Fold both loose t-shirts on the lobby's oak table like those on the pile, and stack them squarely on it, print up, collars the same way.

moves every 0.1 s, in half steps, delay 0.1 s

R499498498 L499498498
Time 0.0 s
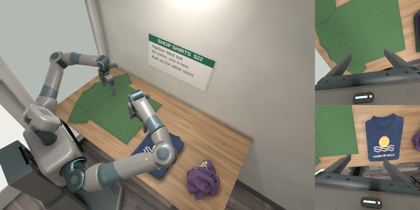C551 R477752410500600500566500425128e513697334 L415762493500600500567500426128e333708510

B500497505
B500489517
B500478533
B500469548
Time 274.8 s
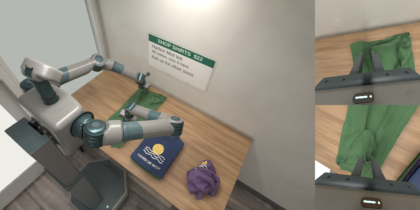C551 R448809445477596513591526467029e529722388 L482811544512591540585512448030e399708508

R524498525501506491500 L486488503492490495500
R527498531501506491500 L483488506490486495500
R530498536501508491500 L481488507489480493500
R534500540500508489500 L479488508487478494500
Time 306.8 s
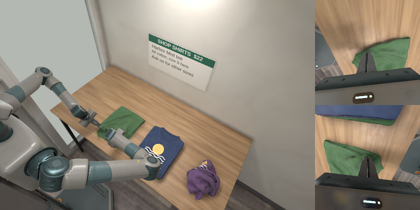C551 R442818414508593535446534423004e496736333 L393818448530593519554467577004e311719482

R497502497
hold
hold
hold
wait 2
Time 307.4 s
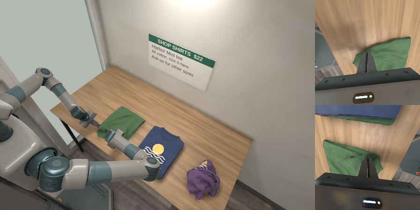C551 R441819414508593536446534423004e495737332 L393819448531593520554466577004e311720481

R500500500 L498500501
Re501492508
hold
hold
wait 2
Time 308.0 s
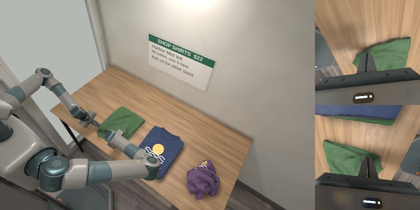C551 R441819414508593536446535423004e496736333 L393819448531593520554466577004e311720481

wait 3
R497502499498500501500 L500502496498500501500
R496506495495500504500 L501508491496500501500
R493514494491500505500 L503514486493500505500
R493518492490500508500 L504520483490500508500
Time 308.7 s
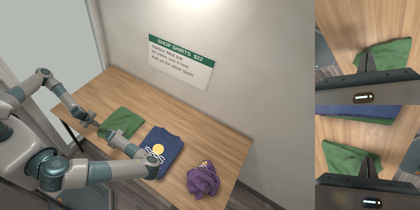C551 R441820414507594534446533423004e496736334 L393820447530594519554467577004e311720481

R492520490490500508500 L506520481488500509500e527496498
R494518489490500508510 L504518483488500509505
R494514489489500506505 L500512487491500505500
R495508491491500505508 L496506489493500505513
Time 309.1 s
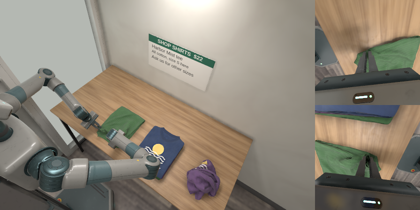C551 R440822413504595530445527421014e495736334 L394823445526596514555474579009e315720481

R492502490493500505500 L491502488493500505500
R488500485495500504514 L490500485493500505514
R486498480495500504500 L486500480493500505500
R483498477493500505514 L485498476495500504514
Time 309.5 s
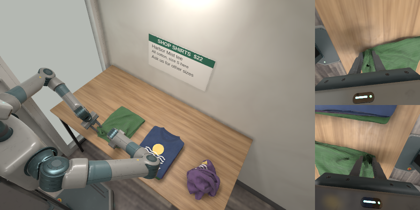C551 R439824411501597526444522420036e495736335 L393824444524597510556478580036e315720481

R483498478 L485498478495500504500
R487498483 L487498482
R491498488498500501500
R495500493498500501500
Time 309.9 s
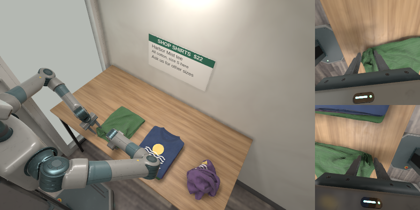C551 R437824408499597523444518419050e495736334 L391824440521597507556482581050e315720481

hold
hold
R499498498
hold
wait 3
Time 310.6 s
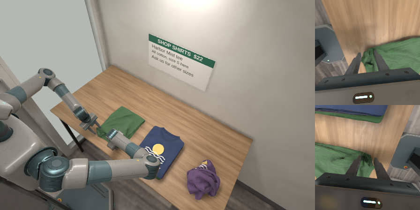C551 R437824407499598522444517419050e495736334 L390824440521598507556482581050e315720481

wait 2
R497504499 L497504499
R497510499 L497512499
R497516499 L497516499
R499518498 L499518498
L499512498
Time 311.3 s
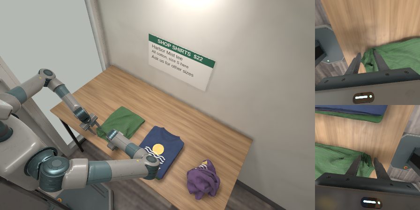C551 R437826407499598522443517419050e495737334 L390826440521598507556482581050e315722480

R499506498500500500495 L499506498500500500495
R501502502 L501502502
R502500506500500500493 L504500505500500500494
R503500507 L505500507
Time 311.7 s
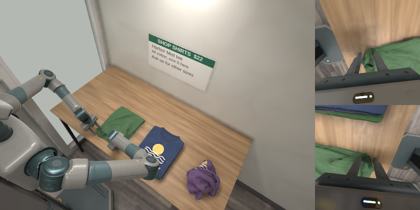C551 R437827408499598522443517419040e495738334 L390827440521598507556482581039e315723480

R505500507500500500494 L505498507499500498494
R505500507 L505498507
R504500505500500500495 L502500506500500500492e507492502
R502500506500500500492 L502500506
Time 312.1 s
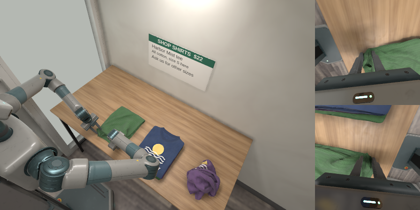C551 R438827409499598522444517419029e495737335 L391827441522597506556482581026e315722480

R502500506500500500490 L504500505500500500496
R502500506500500500496 L504500505
R504502505500500500497 L504500505500500500493
R504502505 L502500506
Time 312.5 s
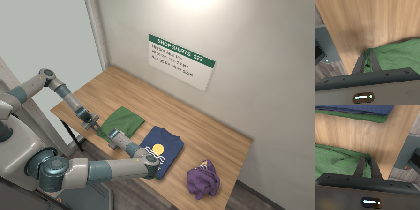C551 R438827410499598522444517419020e494737335 L392827442521597506556482581015e316721480

R504502505500500500493 L502500506500500500495
R505502507 L505500507
R505504507500500500494 L505502507500500500494
R505504507500500500494 L505502507500500500494
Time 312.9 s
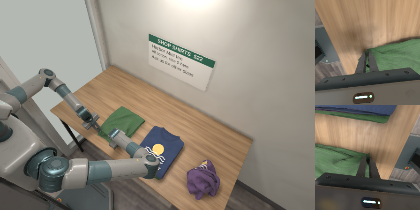C551 R439827411499597522443518419006e495737335 L393827443522597506556482581005e316721480

hold
R501506504
R501504502 L499502503
R501496502500500500490 L499494503501500502490
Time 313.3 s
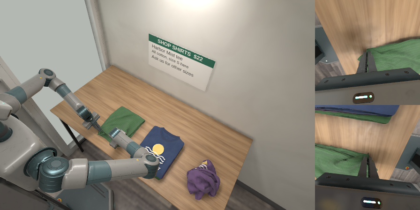C551 R440827412498597522444517419006e495737336 L393827444522597506556482581005e316721480

R501486502498500501500 L499484503499500503500
R501468504496500501500 L501468504
R501450504496500501500 L501450504497500503500
R502434506494500502500e516456513 L504434505495500504500e503448514
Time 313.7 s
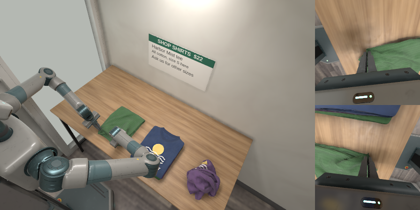C551 R440824412498598521443516419005e495736336 L394824444521598505556484581004e316719481

R504426505495500504500e516452515 L504426505495500504500e502438512
R504426505495500504500 L504424505495500504500e502440512
R504430505495500504500 L501430504495500504500e500442511
R501442504495500504500 L501442504495500504500
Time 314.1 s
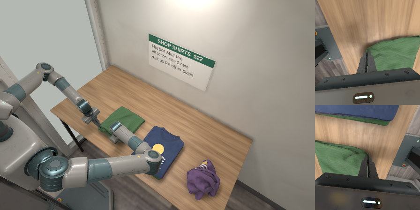C551 R441815413496598519443514419005e497729338 L394815446519598503557486581004e317711483

R501456504 L501456502
R500474500 L500472500
L499486498498500501500
hold
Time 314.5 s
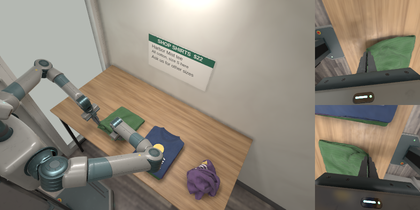C551 R441807414495598517443511419005e499724339 L395807446517598501557489582004e316704484

hold
hold
hold
R500484500 L499486503
R501468502498500501500 L500470504
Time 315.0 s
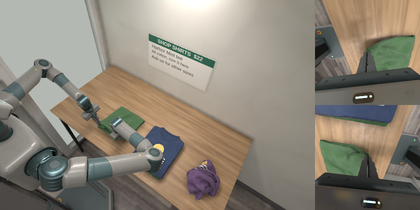C551 R441806414495598517443511419005e499724339 L395806446517598501557490582004e316704484

R503442507 L504442509498500501500
R504418511496500501500 L504418511497500503500
R508394516494500502500e506466515 L506394515495500504500e491426505
R509378518e512426521 L506378517495500504500e488414502
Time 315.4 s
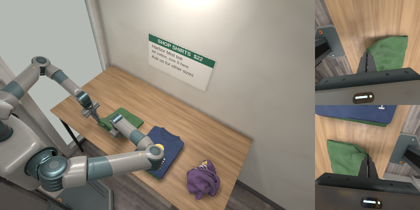C551 R442797416494599516443510418005e500720340 L396797448517599500557491582004e315699485

R507366519495500504500 L505366519495500504500e485410501
R506362517495500504500 L504364518495500504500e487412499
R502368512493500505500 L503368514495500504500e486420497
R499376509 L499378509495500504500e485428495
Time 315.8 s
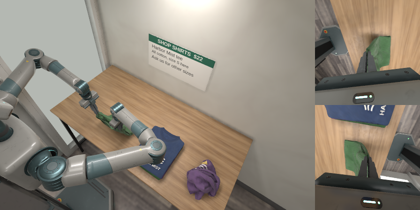C551 R444779418492599514443507418005e502708343 L397779451515599497557494582004e313685485

R494390502494500502500 L494390502495500504500e483436494
R487398494494500502500 L488396492495500504500
R478400481493500505500 L478400481495502504500
R469400469493500505500 L469402469495500504500
